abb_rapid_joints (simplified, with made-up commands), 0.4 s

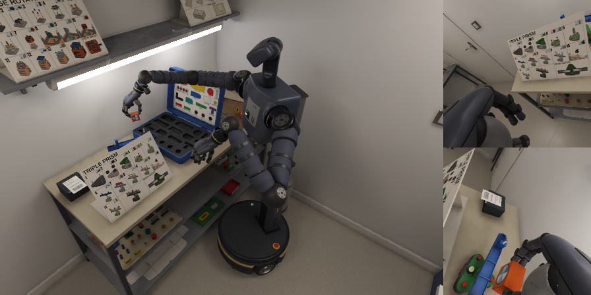R joints 74 51 -57 77 63 -75 16, 664 -364 325, -5 -4 -100, 100 8 -6, 39, tips 15 20 124, 24 73 126, 7 74 126, -10 43 56, -22 42 51. L joints 58 53 -31 133 69 -101 41, 438 201 388, 0 0 -100, -94 34 1, 21, tips 15 -29 125, 24 -65 125, 7 -65 125, -10 -41 66, -21 -39 60. Torso joints 843. Base. Camera 695 1046 1192, -29 -71 -64, -93 35 2
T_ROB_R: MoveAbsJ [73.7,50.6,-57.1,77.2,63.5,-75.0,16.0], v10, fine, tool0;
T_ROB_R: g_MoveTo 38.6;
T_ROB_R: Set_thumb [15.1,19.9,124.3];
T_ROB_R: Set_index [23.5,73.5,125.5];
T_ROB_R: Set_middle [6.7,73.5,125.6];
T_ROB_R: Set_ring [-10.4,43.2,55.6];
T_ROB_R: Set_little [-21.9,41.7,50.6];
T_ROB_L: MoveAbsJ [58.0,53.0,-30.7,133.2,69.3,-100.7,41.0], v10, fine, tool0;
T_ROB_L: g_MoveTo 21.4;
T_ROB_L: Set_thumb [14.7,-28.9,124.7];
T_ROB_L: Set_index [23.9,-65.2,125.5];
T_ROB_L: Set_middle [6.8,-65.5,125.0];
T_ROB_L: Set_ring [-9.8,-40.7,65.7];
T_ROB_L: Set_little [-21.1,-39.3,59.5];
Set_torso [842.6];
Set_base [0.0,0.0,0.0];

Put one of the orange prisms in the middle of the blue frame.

T_ROB_R: MoveAbsJ [68.8,46.5,-56.8,68.8,62.9,-64.9,10.2], v200, fine, tool0;
T_ROB_R: g_MoveTo 23.6;
T_ROB_R: Set_thumb [17.0,41.1,119.3];
T_ROB_R: Set_index [22.6,62.8,123.6];
T_ROB_R: Set_middle [6.3,62.5,122.6];
T_ROB_R: Set_ring [-10.6,42.8,55.7];
T_ROB_R: Set_little [-21.2,40.9,51.4];
T_ROB_L: g_MoveTo 21.5;
T_ROB_L: Set_thumb [14.6,-28.4,124.9];
T_ROB_L: Set_index [24.1,-65.6,125.8];
T_ROB_L: Set_middle [6.8,-65.3,124.9];
T_ROB_L: Set_little [-21.7,-39.4,59.0];
